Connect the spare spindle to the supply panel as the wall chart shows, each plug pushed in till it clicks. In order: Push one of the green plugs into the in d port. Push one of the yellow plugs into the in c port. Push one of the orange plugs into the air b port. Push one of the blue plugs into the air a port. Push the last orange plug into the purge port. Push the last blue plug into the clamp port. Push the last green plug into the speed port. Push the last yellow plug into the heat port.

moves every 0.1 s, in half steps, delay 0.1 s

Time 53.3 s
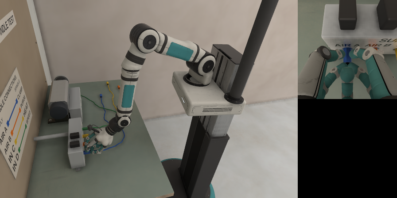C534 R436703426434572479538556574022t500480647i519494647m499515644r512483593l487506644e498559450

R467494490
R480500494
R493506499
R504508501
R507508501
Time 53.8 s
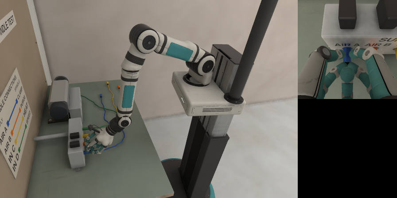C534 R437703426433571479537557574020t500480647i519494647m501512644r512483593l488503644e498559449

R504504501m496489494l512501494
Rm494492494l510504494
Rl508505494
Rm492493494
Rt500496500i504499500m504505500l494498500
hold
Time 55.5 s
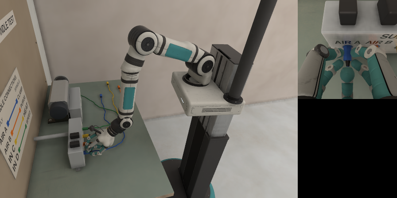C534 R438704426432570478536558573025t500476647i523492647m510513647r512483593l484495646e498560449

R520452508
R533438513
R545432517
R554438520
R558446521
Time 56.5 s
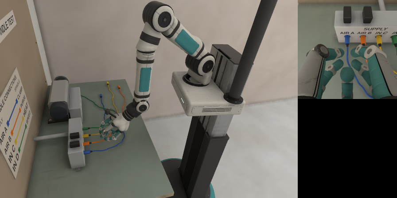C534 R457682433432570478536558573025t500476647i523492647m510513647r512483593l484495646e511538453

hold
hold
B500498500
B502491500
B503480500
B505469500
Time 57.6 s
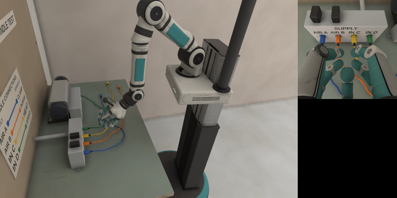C534 R448682459432570478536558573025t500476647i523492647m510513647r512483593l484495646e504537476

B511433501
B511433500
B511434500
B511437500
B510442500
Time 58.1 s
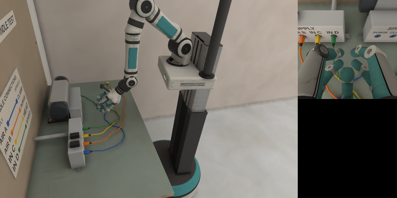C534 R437682493432570478536558573025t500476647i523492647m510513647r512483593l484495646e493537510

B508448500
B507456500
B506466500
B504476500
B502487500
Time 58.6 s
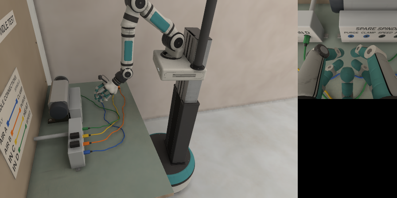C534 R430682516432570478536558573025t500476647i523492647m510513647r512483593l484495646e485537535

hold
hold
hold
hold
hold
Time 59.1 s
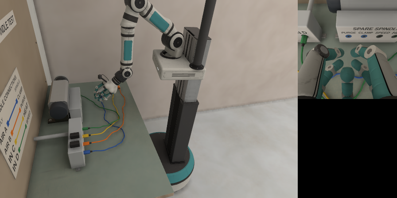C534 R429682517432570478536558573025t500476647i523492647m510513647r512483593l484495646e484537538

R504500516500504500500
R509502531500510497500
R514508557500520494500
R519512581501532493500
R523516599501544493500
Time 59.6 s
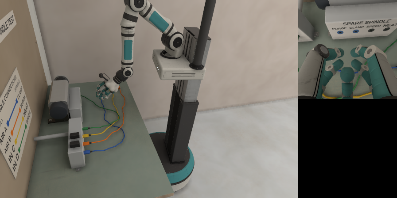C534 R431683526432572486545557569025t500476647i523492647m510513647r512483593l484495646e483537540

R526518610501550493500
R526522619501554493500
R527522620501556493500
R527524620501558496500
R529524619504558499500
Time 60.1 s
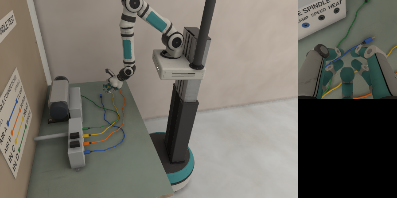C534 R438689556437576517575553541025t500476647i523493647m510513647r512483593l484495646e479539546

R527526617503560500500
R526528619503560500500
R526530619504562501500
R525532614504562504500
R525538609503560506500
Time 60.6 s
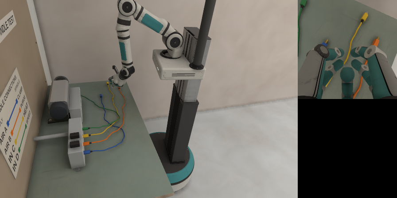C534 R445697588455575549585553497025t500476647i523493647m510513647r512483593l484495646e470547556

R523542602504558507500
R519544586504548504500
R513544564503536503500
R509536537501520501500
R506526517501508499500
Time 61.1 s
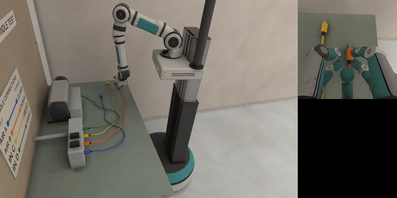C534 R450708610477572565575556464025t500476647i523493647m510513647r512483593l484495646e462560569

R503512506
R501504501
hold
hold
R503508500
R503516500501500501500
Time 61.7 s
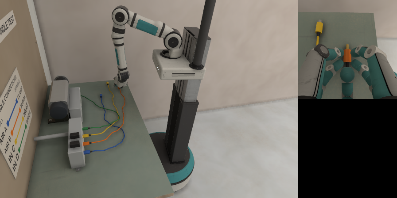C534 R450711611478572566574556463025t500476647i523493647m510513647r512483593l484495646e460563570

R503526500
R501530499
R503524500499498501500
R501514501
hold
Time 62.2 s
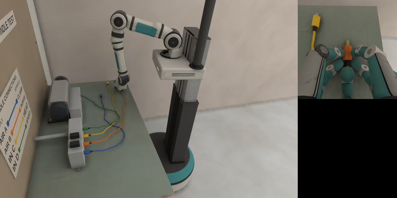C534 R450717611477572566574557464025t500476647i523493647m510513647r512483593l484495646e458570570

hold
hold
Rt500504500i496501500m493490494l512504495
hold
Rm493490494l511504494
Rm492491494l512504492
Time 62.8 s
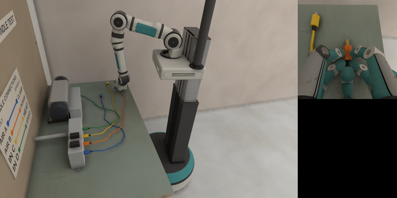C534 R450718611477572566574557464020t500478647i521493647m507509644r512483593l490496645e458571570

Rl513505492
Rm491492493l512506492
hold
Rl511507492
hold
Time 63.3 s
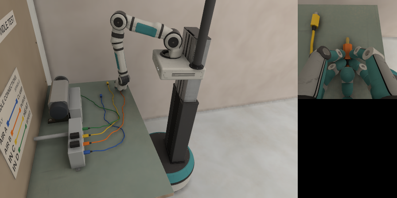C534 R450718611477572566574557464019t500479647i519494647m508507645r512483593l491495644e458571570

hold
R501486499
R500472494501498501500
R497452477499488501500
R494438455499478499500
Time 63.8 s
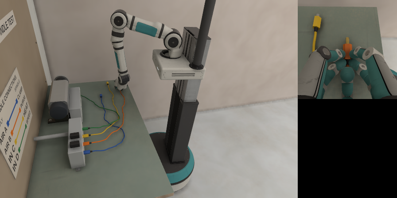C534 R450716611477572566574557464019t500480647i519494647m508507645r512483593l491495644e459568569

R487438428496462496500
R483450410496448493500
R480464398496442493500
R478476394496440493500
R477484390496440493500
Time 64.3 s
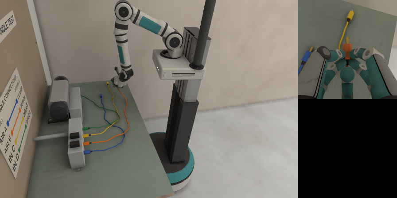C534 R445701590458575551584553493019t500479647i519494647m507507645r512483593l491496644e466553558

R475490388497440494500
R473494388496442496500
R473498388496442499500
R470500388496444499500
R468502387496446501500
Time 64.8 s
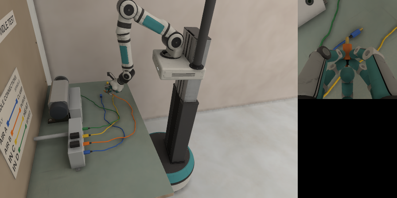C534 R438699560441578522579549537019t500480647i519494647m507507645r512483593l491496644e472548545

R464506388497446503500
R463510390497448506500
R456512394497452506500
R453516403496458507500
R453518422497470508500
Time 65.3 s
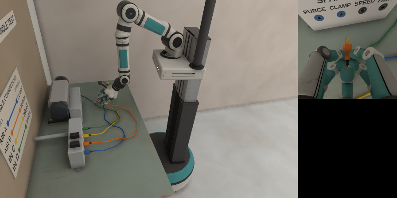C534 R429701532436577494555551565019t500480647i519494647m507507645r512483593l491496644e473552537

R456518442497480508500
R466514463497490506500
R477510483497496503500
hold
hold
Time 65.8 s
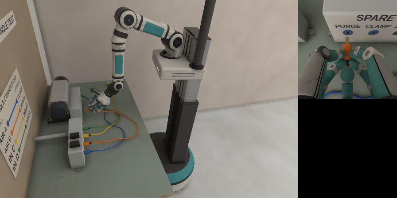C534 R418705514434573480538555574019t500480647i519494647m507507645r512483593l491496644e471559533

R500498503499500501500
hold
hold
R499498501501500493500
R497496500504502487500
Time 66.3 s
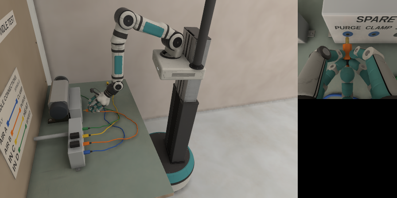C534 R417706514434572479538556574019t500480647i519494647m507507645r512483593l491496644e471559534

R494494500506502483500
R494494500506502483500
R492496500506502483500
R494496500504502484500
R493496499501500490500
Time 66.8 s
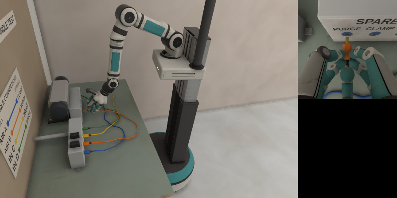C534 R416706514444581484546547576019t500480647i519494647m507507645r512483593l491496644e472555535

R493496499
R492498500
R492496500
R490496499
R490496499
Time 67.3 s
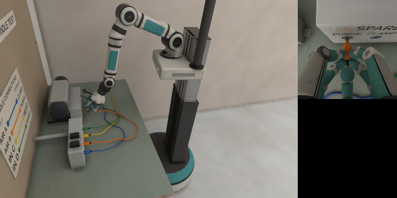C534 R413705513448584484548544576019t500480647i519494647m507507645r512483593l491496644e472555536

hold
hold
hold
R489496497499500510500
R479494496496498518500
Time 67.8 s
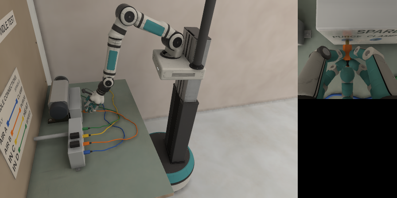C534 R412705513448584484548544576019t500480647i519494647m506509645r512483593l490497645e472555536

R476492493493498521500
R476490493493498521500
R473490493492498523500l514501492
R469490492492498523500m496486492
R467490490494498517500l516499491
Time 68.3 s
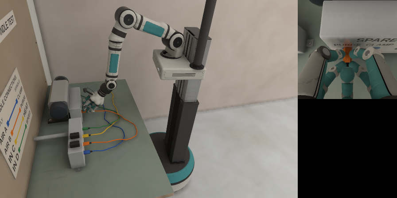C534 R409704512435574480539555574021t500480647i519494647m503513645r512483593l487502645e470559535

R460488489m496486492l516500491
R460488489
R465490490
R477498494
R490504499
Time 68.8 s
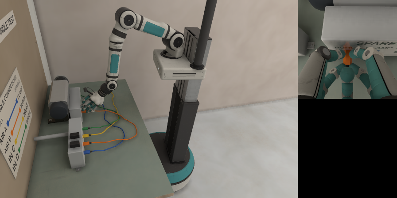C534 R408703511433571479537556574024t500480647i519494647m500518645r512483593l484506645e470560535

R501506501
R507506504
R504502504
Rl514504492
R500496503m492490493
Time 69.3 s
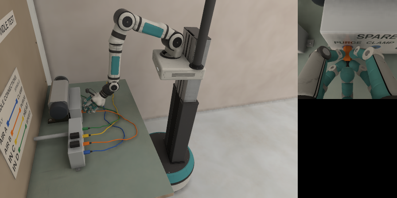C534 R410705512432570478536557574019t500480647i519494647m506510645r512483593l490499644e469561534

hold
Rt500496500i504499500m503504500l495498500
Rm504506500l493498500
hold
Rm504506500l493498500
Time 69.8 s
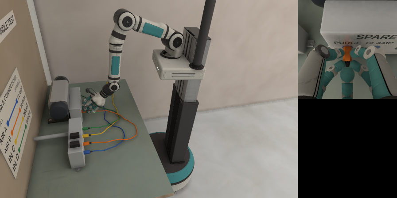C534 R409705512431569478535558574024t500476647i522493647m508514644r512483593l486497644e469561534

Rm502501501l496498501
Rm500498501l500499501
Rl503499502
R501498501m499497501
hold
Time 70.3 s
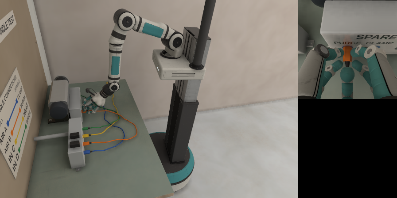C534 R409705512431569478535558574026t500476647i523492647m510515646r512483593l482495646e469561534

hold
hold
R506488506
R510474510500504500500m499499500
R516458530500514500500
R521452549501526499500
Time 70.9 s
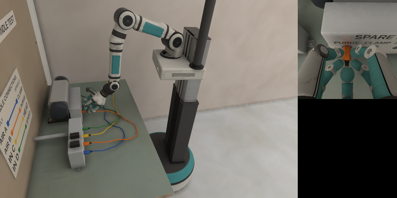C534 R410703513431569479536558573025t500476647i523492647m510513647r512483593l484495646e470559535

R523460571503542500500
R520474582503552500500
R516488586504558499500
R512498585504560499500m501500500
R510504583503560500500
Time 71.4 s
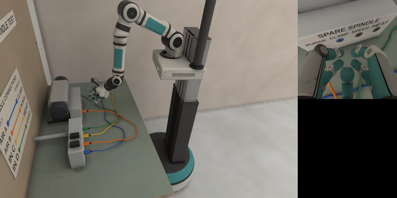C534 R415694529429570502558557559025t500476647i523493647m509513647r512483593l484495646e475550536

R510508581503560500500
R509512579501558501500
R507516575501558501500
R506518574499560501500
R505520569496560501500
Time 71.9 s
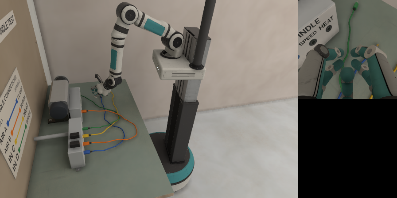C534 R418697553442570542581556518025t500476647i523493647m510513647r512483593l484495646e472554536

R505526566496558501500
R505530561496554501500
R504536552496544501500
R504538541497532500500
R502532524499518499500
